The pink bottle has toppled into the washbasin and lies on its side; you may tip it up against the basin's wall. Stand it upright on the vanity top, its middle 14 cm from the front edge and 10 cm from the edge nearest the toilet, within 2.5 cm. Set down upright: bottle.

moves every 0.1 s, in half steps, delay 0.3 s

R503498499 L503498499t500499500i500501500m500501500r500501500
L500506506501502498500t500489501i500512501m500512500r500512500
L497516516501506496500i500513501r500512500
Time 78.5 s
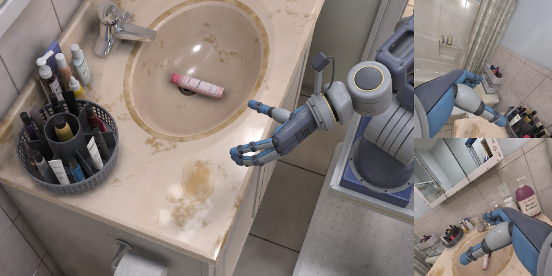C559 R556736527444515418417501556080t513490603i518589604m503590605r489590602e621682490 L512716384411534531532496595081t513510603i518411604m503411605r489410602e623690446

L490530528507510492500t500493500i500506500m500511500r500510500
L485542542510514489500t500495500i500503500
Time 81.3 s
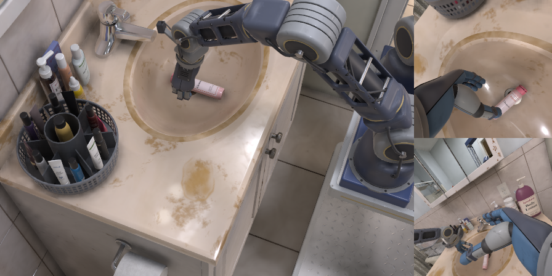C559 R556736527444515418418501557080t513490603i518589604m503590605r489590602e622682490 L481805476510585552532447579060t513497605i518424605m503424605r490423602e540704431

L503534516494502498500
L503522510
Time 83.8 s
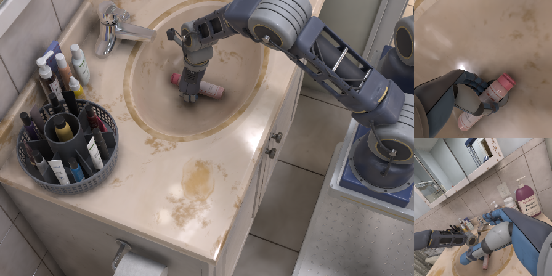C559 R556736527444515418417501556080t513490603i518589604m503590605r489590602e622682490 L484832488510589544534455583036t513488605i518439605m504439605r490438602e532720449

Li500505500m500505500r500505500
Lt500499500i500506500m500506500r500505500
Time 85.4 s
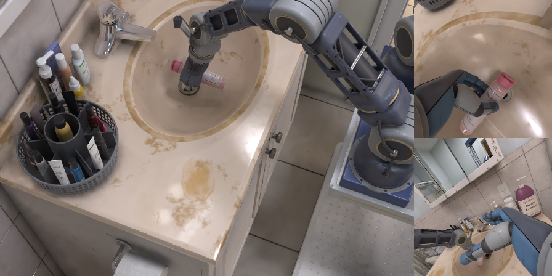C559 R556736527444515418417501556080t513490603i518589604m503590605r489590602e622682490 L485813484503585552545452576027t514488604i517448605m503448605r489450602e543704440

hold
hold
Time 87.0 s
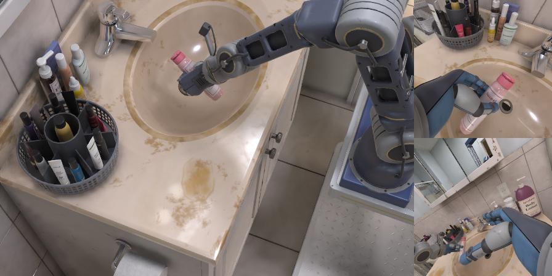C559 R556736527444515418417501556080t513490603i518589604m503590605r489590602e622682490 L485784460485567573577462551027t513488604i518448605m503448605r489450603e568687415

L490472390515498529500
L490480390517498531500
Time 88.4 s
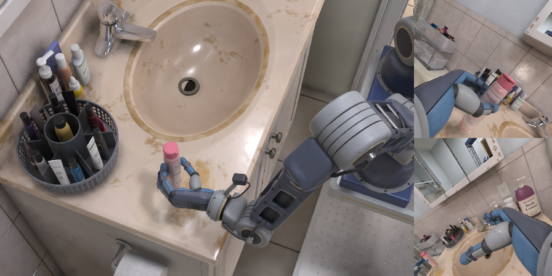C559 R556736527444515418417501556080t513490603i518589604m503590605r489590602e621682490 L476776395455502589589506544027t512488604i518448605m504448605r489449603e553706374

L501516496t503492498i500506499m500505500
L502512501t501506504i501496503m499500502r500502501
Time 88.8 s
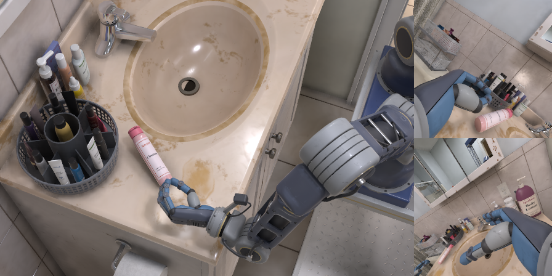C559 R556736527444515418417501556080t513490603i518589604m503590605r489590602e622682490 L476782390453496588588507547000t512467600i517459602m504456603r490454601e549714368

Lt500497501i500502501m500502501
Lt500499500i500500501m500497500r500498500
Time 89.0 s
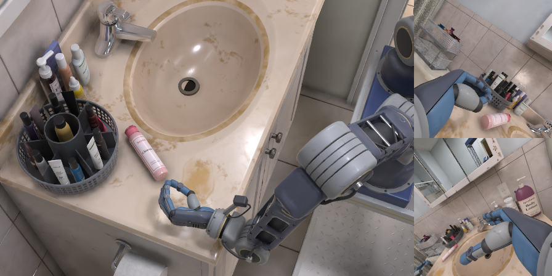C559 R556736527444515418417501556080t513490603i518589604m503590605r489590602e621682490 L476783390453496588588506547000t512469602i518458604m504457604r489454602e549715367

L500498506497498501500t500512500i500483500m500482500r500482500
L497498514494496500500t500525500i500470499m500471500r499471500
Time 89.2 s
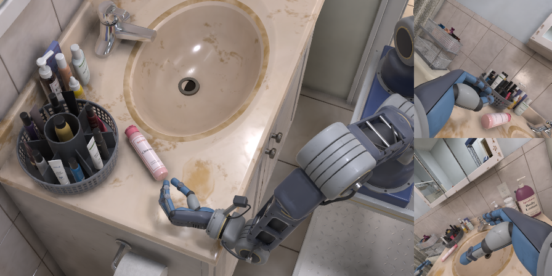C559 R556736527444515418417501556080t513490603i518589604m503590605r489590602e621682490 L476783390453496588588506547002t513471604i518456605m503457605r489457602e549715367

L497498520490490499500t500525500i500474499r500475500
L497496520484486498500i500481499m500483500
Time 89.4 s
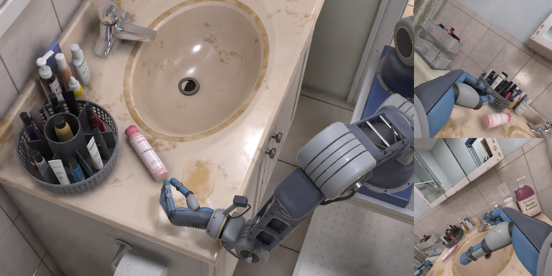C559 R556736527444515418417501556080t513490603i518589604m503590605r489590602e622682490 L476783390453496588588507547001t513470604i518456606m503456605r489456602e549715368

L497496522477482498500m500491500r501491499
L497494522473480499500
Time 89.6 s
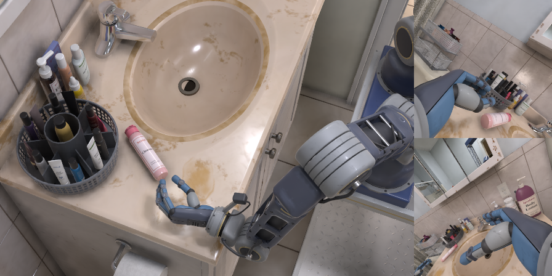C559 R556736527444515418417501556080t513490603i518589604m503590605r489590602e622682490 L475784392451499587587508549036t513485605i518437606m503437606r489436603e548713370

L498494525471480498500
L498492525469480498500r500499500
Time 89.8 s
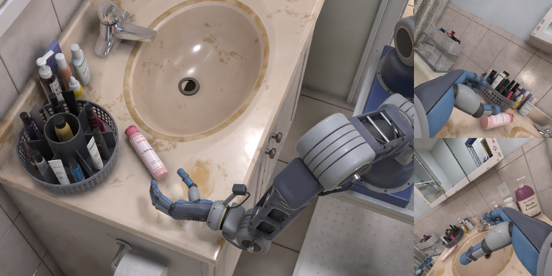C559 R556736527444515418417501556080t513490603i518589604m503590605r489590602e622682490 L474784394446505584584511553056t512495605i518427606m503427606r489428603e549710373

L498492525467482497500
L495492526467484497500
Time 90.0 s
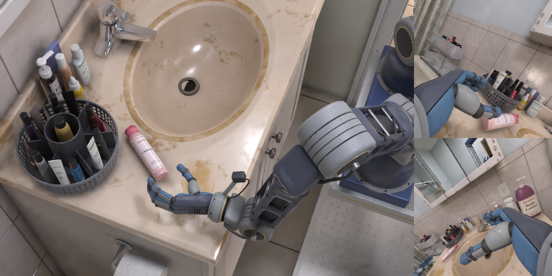C559 R556736527444515418417501556080t513490603i518589604m503590605r489590602e622682490 L474784396441512580581515557059t512497604i518425605m503425606r490425602e549709375

L495494526468486495500
L497494527468486495500
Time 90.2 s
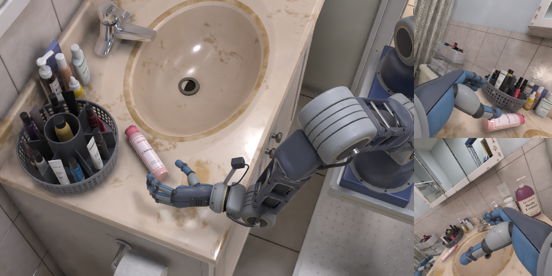C559 R556736527444515418417501556080t513490603i518589604m503590605r489590602e622682490 L473783399434524572576523561060t512497604i518424605m503424606r490424602e549704383

L496492528466486494500
L494492530466488494500
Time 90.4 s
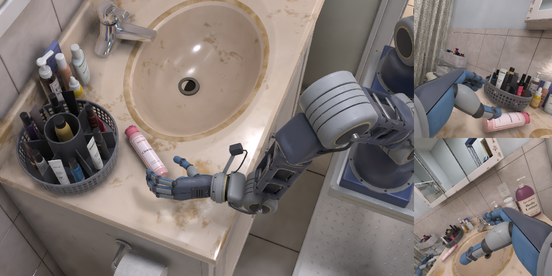C559 R556736527444515418417501556080t513490603i518589604m503590605r489590602e621682490 L472783401431533564572529562060t512497604i518424605m503424606r490424602e550701388

L494492530467488493500
L494492530467488493500
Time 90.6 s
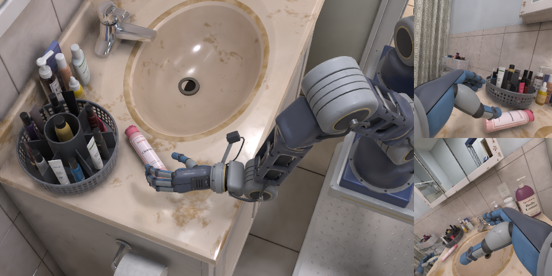C559 R556736527444515418417501556080t513490603i518589604m503590605r489590602e622682490 L471783404429542556570536562060t512497604i518424605m503424606r490424602e551698394

L494492530467490491500
L494494530468490489500
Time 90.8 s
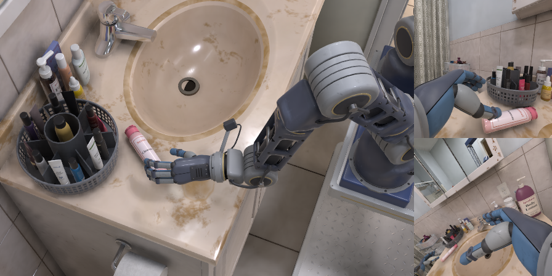C559 R556736527444515418417501556080t513490603i518589604m503590605r489590602e622682490 L470783407427551547568542560060t512497604i518424605m503424606r490424602e552696400

L491496531468488489500
L491496531469488487500
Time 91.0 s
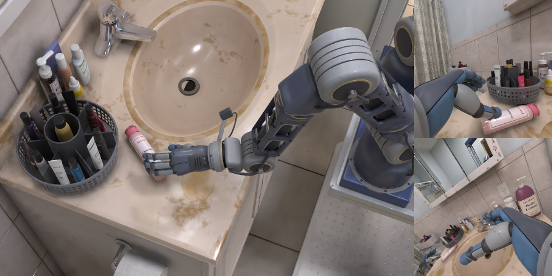C559 R556736527444515418417501556080t513490603i518589604m503590605r489590602e622682490 L470782409427556539567546558060t512497604i518424605m503424606r490424602e552695402

L491498531470488483500
L490498528472486482500
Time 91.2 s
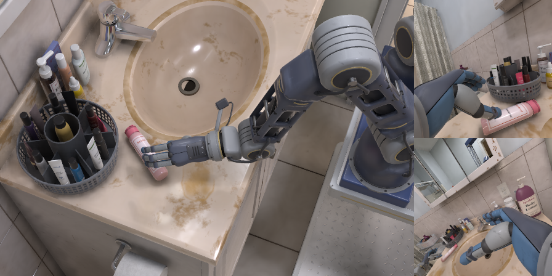C559 R556736527444515418417501556080t513490603i518589604m503590605r489590602e622682490 L469782413429565526567551554060t512497604i518424605m503424606r490424602e554693410

L489500526474486478500
L489504526477486475500
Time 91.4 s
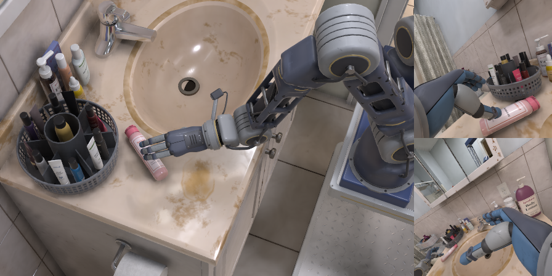C559 R556736527444515418417501556080t513490603i518589604m503590605r489590602e622682490 L468782416432571515567554551060t512497604i518424605m503424606r490424602e555692415

L490506522483488475500
L491508514488488475500
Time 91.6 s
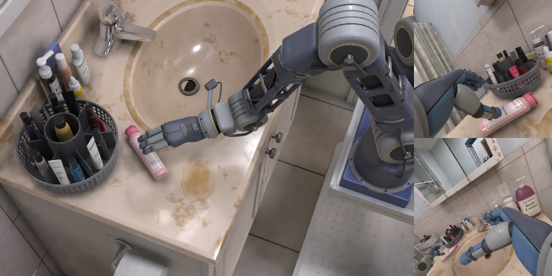C559 R556736527444515418417501556080t513490603i518589604m503590605r489590602e622682490 L466782419436577504569554549060t512497604i518424605m503424606r490424602e556692419

L491510507493490478500
L494510504495494483500
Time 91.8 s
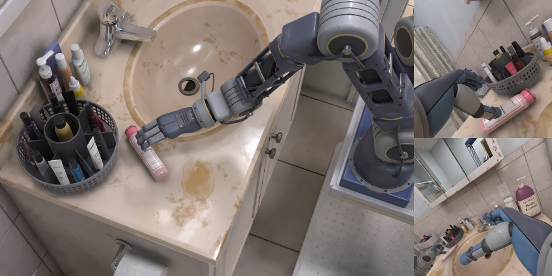C559 R556736527444515418417501556080t513490603i518589604m503590605r489590602e622682490 L466783421442582497571552548060t512497604i518424605m503424606r490424602e556692421

L495510502498496489500
L496508501498496493500
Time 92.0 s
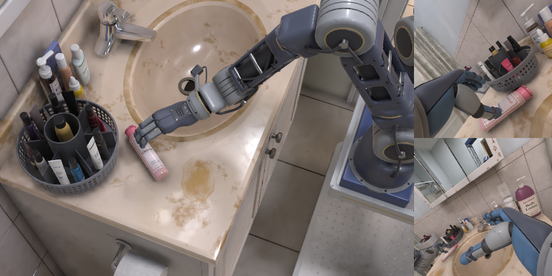C559 R556736527444515418417501556080t513490603i518589604m503590605r489590602e622682490 L464784423452587490574546549060t512497604i518424605m503424606r490424602e555693425

L498506499499498496500
hold
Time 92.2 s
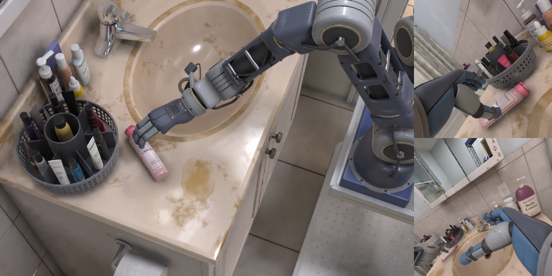C559 R556736527444515418417501556080t513490603i518589604m503590605r489590602e622682490 L464786423457590488575543550060t512497604i518424605m503424606r490424602e554693425

hold
L496514494502502501500t500497500i500502500m500502500r500503500
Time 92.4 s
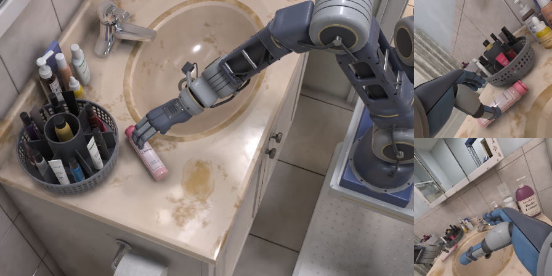C559 R556736527444515418417501556080t513490603i518589604m503590605r489590602e622682490 L463787423460591487576541551060t512497604i518424605m503424606r490424602e554694426

L490532492t500494500i500505500m500505500r500505500
L484544492501502503500r500505500
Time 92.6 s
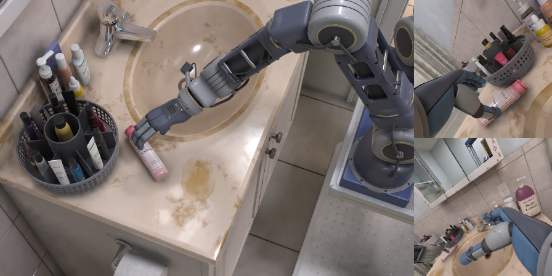C559 R556736527444515418417501556080t513490603i518589604m503590605r489590602e622682490 L463787423460591487576541551060t512497604i518424605m503424606r490424602e554694426

L482546492501504503500t500495500i500505500m500505500r500505500
L484538492t500495500i500505500m500505500r500505500
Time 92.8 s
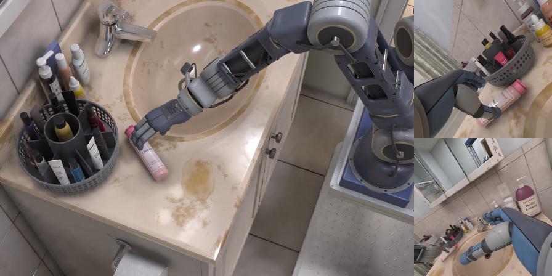C559 R556736527444515418417501556080t513490603i518589604m503590605r489590602e622682490 L462790423460591488576540551058t513496604i518425605m503425606r490425602e551696426

L489528496t500495500i500505500m500505500r500505500
L492516497t500496500i500505500m500506500r500505500
